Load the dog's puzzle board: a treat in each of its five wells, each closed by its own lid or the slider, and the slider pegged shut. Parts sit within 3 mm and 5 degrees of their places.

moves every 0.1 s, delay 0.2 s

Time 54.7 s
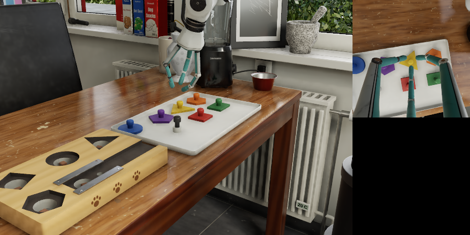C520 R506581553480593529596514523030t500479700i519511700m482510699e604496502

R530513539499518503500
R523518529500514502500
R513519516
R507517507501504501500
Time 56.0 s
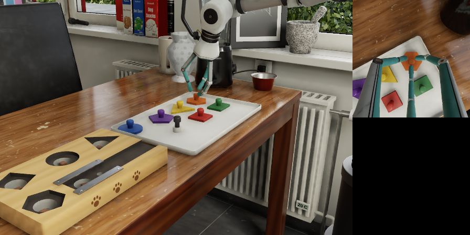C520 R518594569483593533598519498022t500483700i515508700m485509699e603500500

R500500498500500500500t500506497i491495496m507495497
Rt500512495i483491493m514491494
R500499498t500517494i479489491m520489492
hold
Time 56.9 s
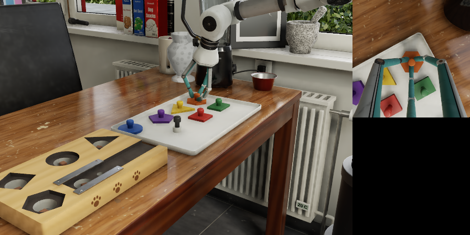C520 R518597569484593533598518497016t500487699i513507699m487508699e603500500

R491456483500496500500
R483454471500493500500
R475461458500491500500
R470474448500489500500e499501500
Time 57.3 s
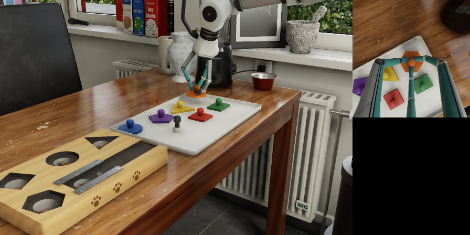C520 R516586566483593533598518499016t500487699i513507699m487508699e607496502

R467487442500488500500
R466495439500487500500
R465498438500487500500
R466498437499486500500
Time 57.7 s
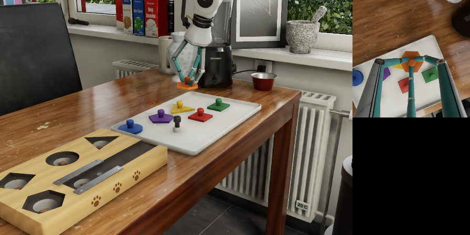C520 R506578551479593531598518511016t500487699i513507699m487508699e606496502

R466498437499486500500
R467498437499486500500
R468498437500487500500
R468499436500487500500
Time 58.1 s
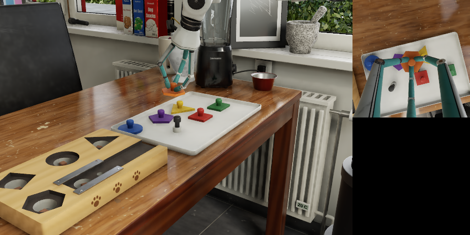C520 R495578531475593527595518526016t500487699i513507699m487508699e600499501

R468498436500487500500
R469498436500487500500
R470498436500486500500
R471499436500486500500
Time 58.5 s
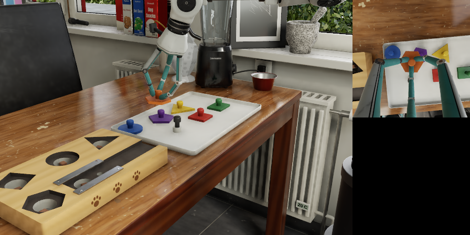C520 R484578510471593523590518540016t500487699i513507699m487508699e592503498

R472499435500486500500t500509497i485493495m514492494
R471498435500487500500
R472498435500487500500
R472498434499487500500
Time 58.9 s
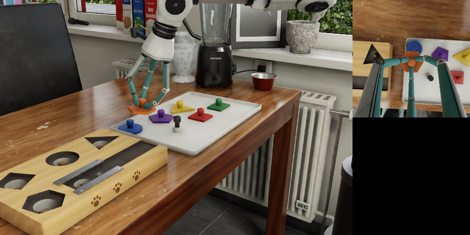C520 R474578490468593518583518553016t500487699i512508699m487508699e582506494

R474499434500487500500
R474499434500487500500
R475499434500487500500
R475498434500487500500
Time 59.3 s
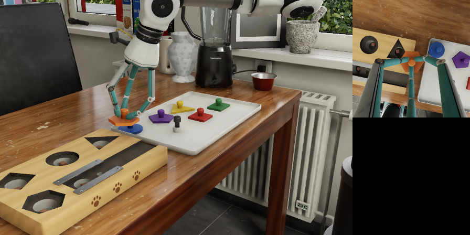C520 R464578468466593513574518564016t500487699i512508699m487508699e571509489

R476498434500486501500e467508474
R476498433500486501500e467508472
R477499433500486501500
R477499433500487500500
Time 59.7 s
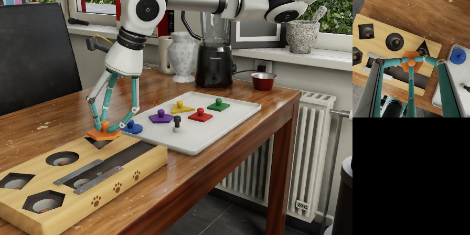C520 R455578447464593508564518575016t500487699i512508699m487508699e560511481

R477498433500487500500m515493494
R478498433500487500500
R479500432500487501500
R480503434500487501500
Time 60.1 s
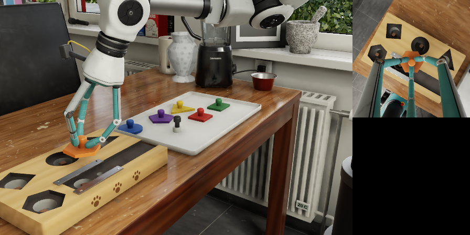C520 R447578426463593503552518584016t500487699i512508699m487508699e548512470

R483508441500489500500
R486513452500491500500e482506468
R491516466499494500500
R496517480
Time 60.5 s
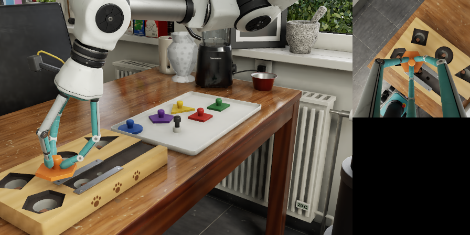C520 R441580405463593498540518590016t500487699i513508699m487508699e538512459

R499513491500498501500
R500508497
hold
R500501499500500500500
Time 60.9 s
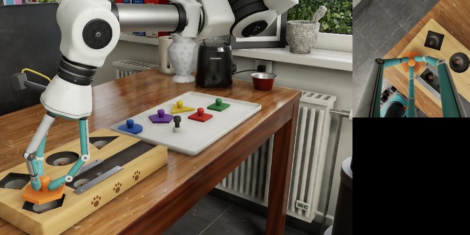C520 R439585398463593496536518591016t500487699i513508699m487508699e537514455

hold
hold
R499501498
R499504497
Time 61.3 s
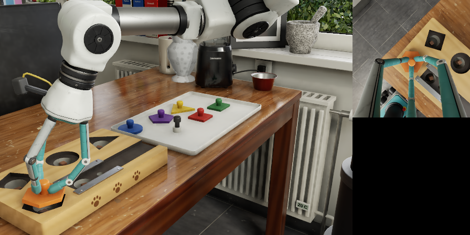C520 R439586398463593496536518592016t500487699i513508699m487508699e538514455

R499507497501501499500
R500508497
R500508498
R500508499500500500500
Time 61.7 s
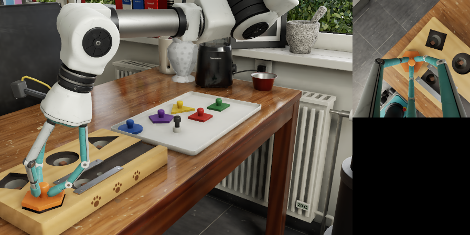C520 R439588398464593496536518591016t500487699i513508699m487508699e537515453

R500506500t500508498i485491494
hold
hold
Ri485493494m514493495
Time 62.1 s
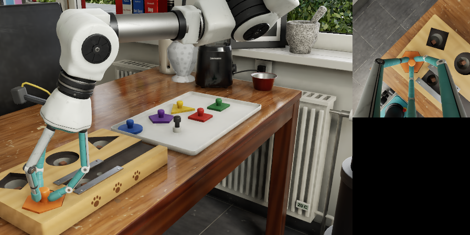C520 R438590398464593496536518591016t500487699i513507699m488508698e537515453

Rt500509497
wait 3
R501500499
hold
hold
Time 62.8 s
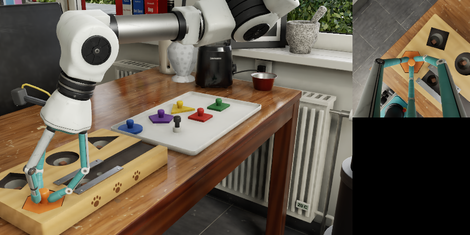C520 R438590398464593496536518591016t500487699i513507699m487508698e537515453

R501499499t500504499i492496498m507497498
R501498499t500501500i499500500m500500501
R500497499t500499500i501501500m499500500
R500496499t500498500i501501500m499501500
R500493499i501501499m498501499
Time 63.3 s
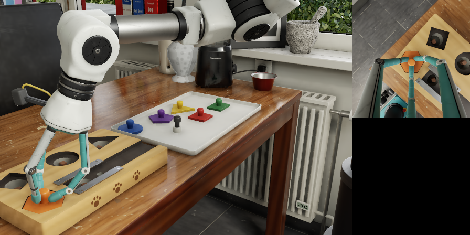C520 R439590398464593496536518591018t500486699i514508700m487508699e537515453

R501489499t500497500i502501500m498501500
R503483503500501500500t500495500i504502500m495502500
R505478510500502500500t500495500m496502501
R512479526500505500500
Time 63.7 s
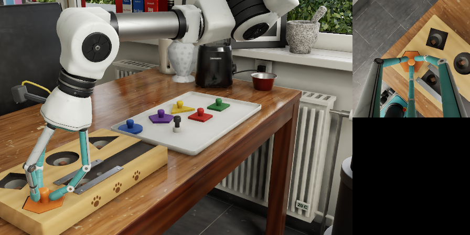C520 R439588398464593496536518591023t500483699i516509699m484510699e537514454

R519483541500507500500m500500501
R526490554500509500500e531501539
R529495559500510500500e536502539
R531498560500511499500e538502538
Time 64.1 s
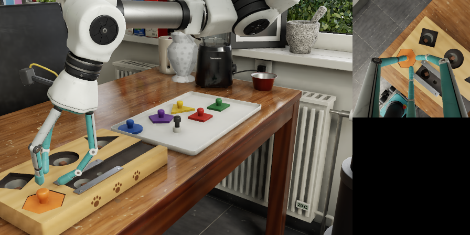C520 R443582407463593498541518589031t500479699i519510699m481511700e543513464

R531499561500511499500e539500537
R531499560501511499500
R532499560501511500500
R533499559500511500500
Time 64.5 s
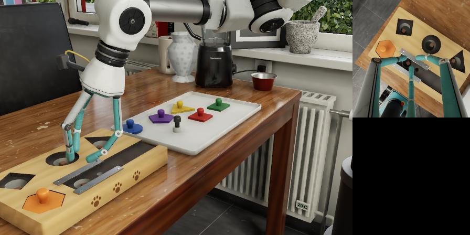C520 R453581427464593502552518584030t500479699i519510699m481511700e556514476

R534499559500511500500
R534500559500511499500
R534499559500511500500
R535499559500511500500
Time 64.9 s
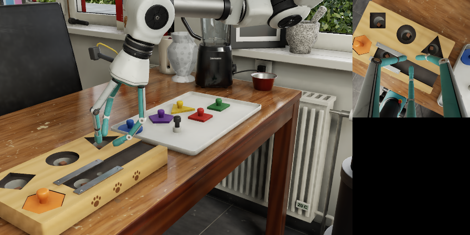C520 R464581447464593506562518577030t500479699i519510699m481511700e570512486

R536499558500511500500
R536499558501511499500
R536499558501510499500
R537499557500510500500
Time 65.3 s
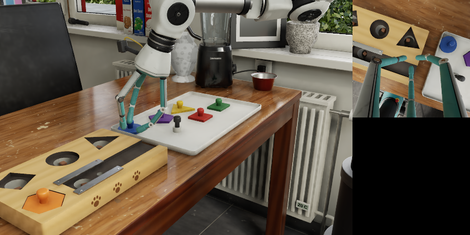C520 R475581467465593511571519568030t500479699i519510699m481511700e585508494

R538499557500510500500
R539499556500511500500
R539498556500511500500
R539498556500511500500
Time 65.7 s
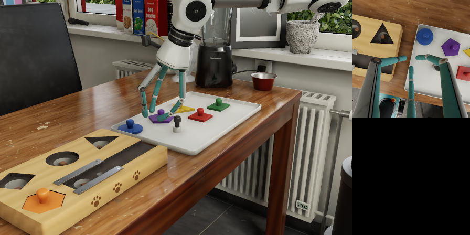C520 R488581486467593515578518560030t500479699i519510699m481511700e599503499

R540499555500511500500
R540499555501511500500
R540500555501511500500
R540503553500510500500
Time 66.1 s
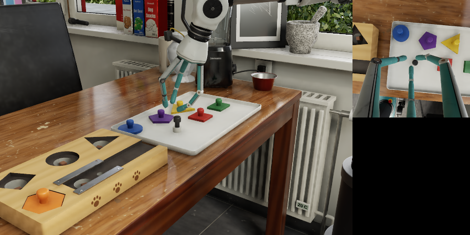C520 R501581505469593518585519550030t500479699i519510699m481511700e612497501

R539507550500509500500
R533513541500508500500
R525518530500506500500
R514519517
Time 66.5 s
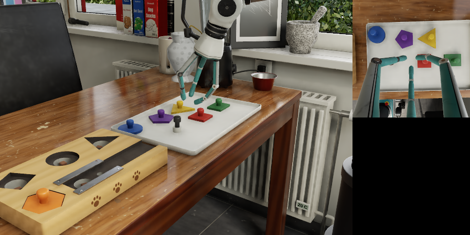C520 R514583522471593522590519540030t500479699i519510699m481511700e622493502

R507517508501502500500
R503511502
hold
hold
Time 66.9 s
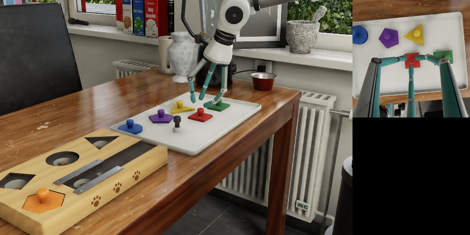C520 R519589529472593523591518536030t500479699i519510699m481511700e624494501

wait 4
R500498498
hold
hold
R500511498t500505500i496498500m505497500
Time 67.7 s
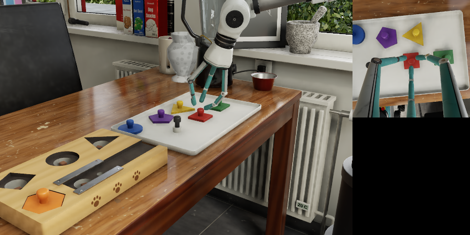C520 R519590529472593524592518536030t500479699i519510699m481511700e624494501

R500523498500499500500
R500524498t500505500i496498500m505497500
R500515499t500505500i496498500m505497500
Rt500501500i499500500m501499500
Rt500506498i492495497m508495497
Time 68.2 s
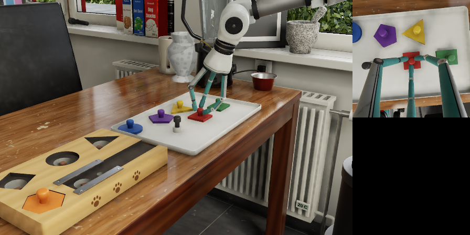C520 R519596529472593523591518537021t500484700i515509700m486508700e622497500

Rt500511495i484491493m515491493
Rt500516494i479488491m520489491
hold
Rt500514495i480488492
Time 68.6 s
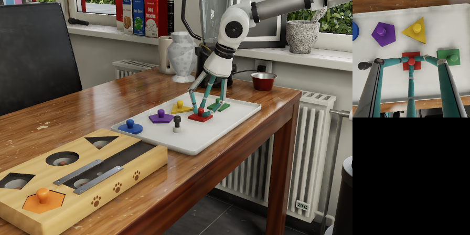C520 R519597529472593523591518537016t500486698i514508699m489506699e622497500

R500494498
R500487498
R498476497
R496466494
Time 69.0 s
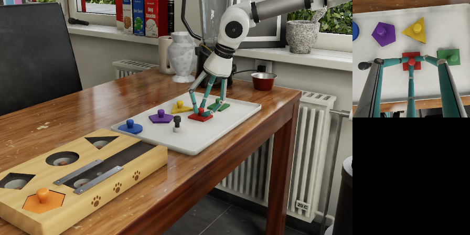C520 R519596529472593523591518537015t500487698i513508699m489506699e622496500

R488459487500499499500
R477456477500497499500
R466461467500496499500
R458473459500495500500
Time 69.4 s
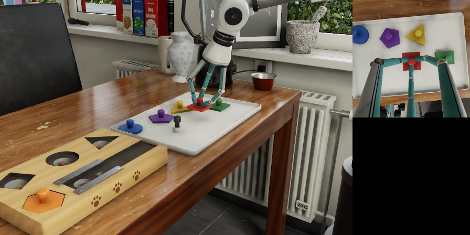C520 R516584526472593523591518537015t500487698i513508699m489506699e622493501

R454485454500495500500i480487491m520491491
R451493451500494500500
R451497449500494500500
R451498449500494500500
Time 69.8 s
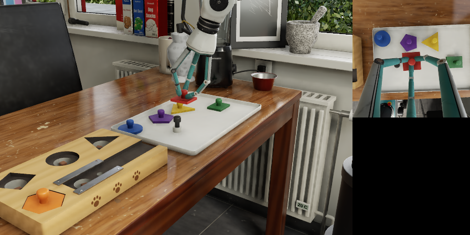C520 R502578512471593521589518543015t500487698i514508699m489507699e611497501

R452499449500495500500
R452498449500495500500
R453498448500494500500
R453499448500494500500
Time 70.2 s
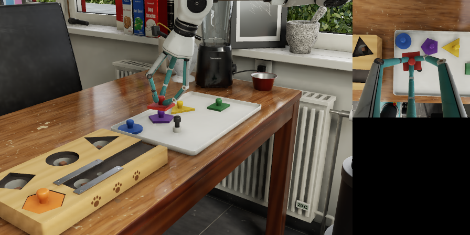C520 R485578496470593519586518548015t500487698i514507699m489507699e595503498

R454499448500494500500
R454499447501494501500
R455498447501494501500
R455498446500494501500
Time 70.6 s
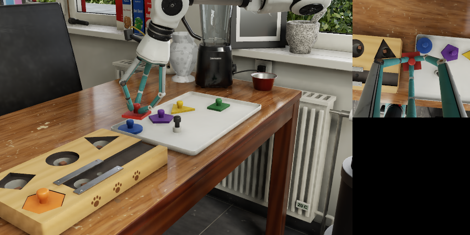C520 R470578480469593517582518554015t500487698i514507699m490507699e578507493

R455498446500494500500m518490492
R455498446500494500500
R456498446500494500500
R457498445500495501500
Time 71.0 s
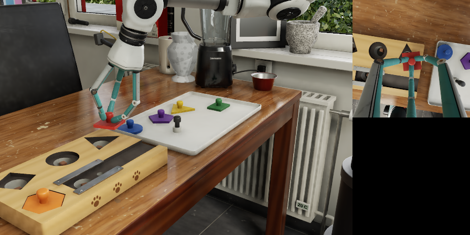C520 R455578463468593515579518559015t500486698i514507699m489507699e562508484

R458498445500495501500
R458499444500494501500
R458498444500494501500
R458499443500494500500e458495454
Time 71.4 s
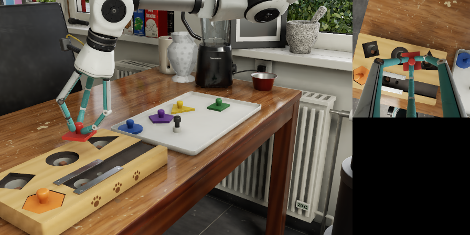C520 R440578445466593513575518564015t500486698i514507699m489507699e546508473

R459500444501494500500e460494451
R461503445501494500500e462493448
R465507451501495501500
R473512460500496501500
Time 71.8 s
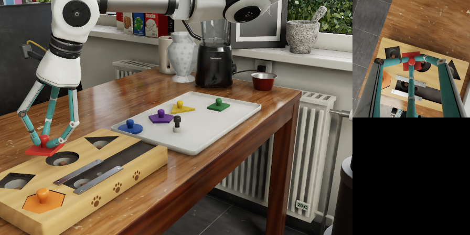C520 R427578428466593511570517569015t500486698i514507699m489507699e532506457

R482515472500497501500
R490516484
R496513492
R499508497
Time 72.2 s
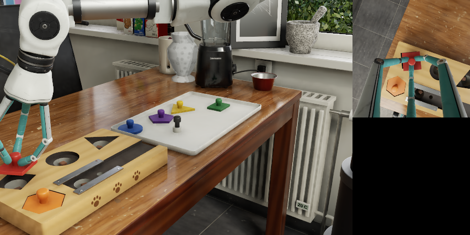C520 R419583417465593510568518571015t500486698i514507699m489507699e526505446

hold
hold
R501499499
hold
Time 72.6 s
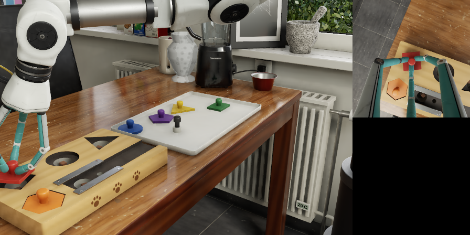C520 R418585416465593509567518572015t500486698i514507699m489507699e526505444

hold
hold
R501499499t501513496i478488491m518491493
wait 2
R501502499
R501505499500501500500
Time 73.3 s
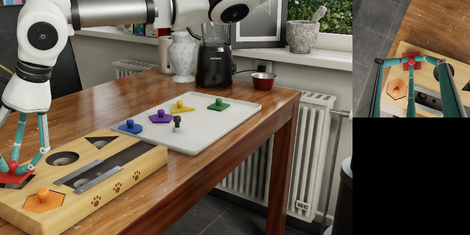C520 R418585417465593509567518572015t500486698i514508699m489507699e526505445

R501508498
R501509498
R500509498
R500508499
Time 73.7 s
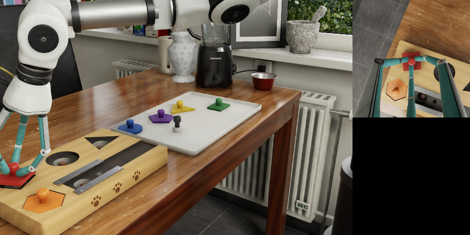C520 R419587416465593510568518571015t500486698i514508699m489507699e526506444

R501506499
hold
R501500499
hold
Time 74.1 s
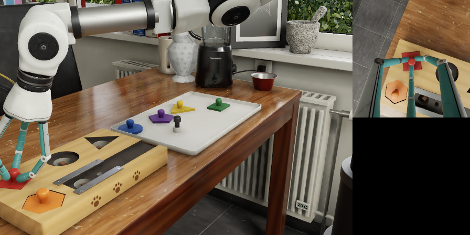C520 R418590416465593510568518571015t500486698i514508699m489507699e526506443

hold
Rt501507498i489493496m509495497
R500498500t500499500i500500501m500500501
R500497500i501500500m499500500
R500495499t500499500i501501500m499501500
R501492499t500499500i501501499m499501499
R501488499t500498500i502501500m498501500
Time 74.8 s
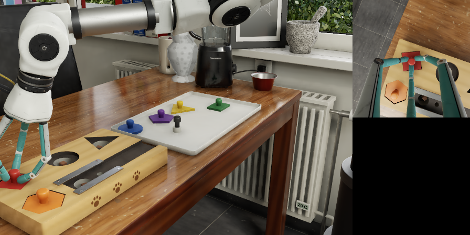C520 R418590417465593510568518571019t500484699i516508700m488507700e526506443

R503483504t500497500i503501500m497502500
R506479512500501500500i502501500
R513480527500502500500t500498500i501501500m497502500
R521484544500504500500t500498500m497501500
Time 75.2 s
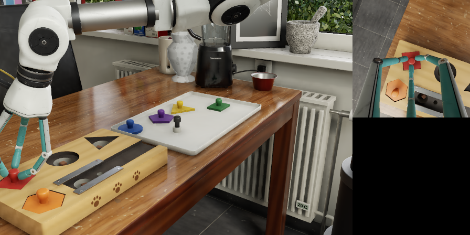C520 R419586417465593510568518571025t500482699i518510699m485509699e526505446

R527490556500505500500
R531494562500505500500t500498501
R532497563500505500500
R533499563500505500500
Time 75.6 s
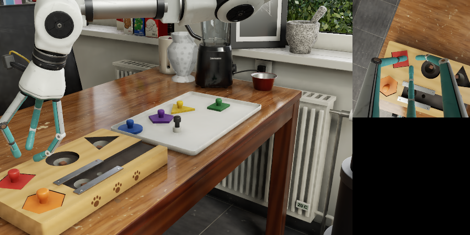C520 R425581431465593511571518568029t500479699i518510699m482510699e535506460

R533499563500506499500
R533499562500506499500
R533499562500506499500
R534500561500505500500
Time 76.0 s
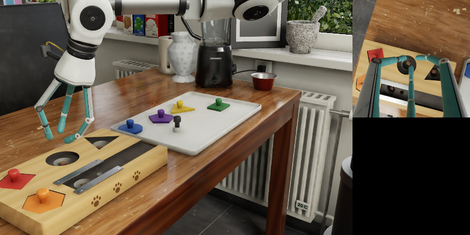C520 R436581452466593513575519564030t500478700i518510699m482510699e547506474

R535500562500505500500
R535499561500505500500
R535498561501505500500
R536499561501505500500
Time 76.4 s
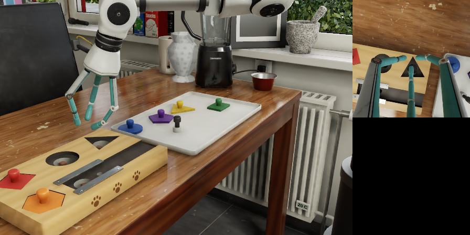C520 R447581472467593515579519559030t500478700i518510699m482510699e560505485

R536503559501505500500e539498520
R535507556500505500500
R529513546500504500500
R523518536500504500500
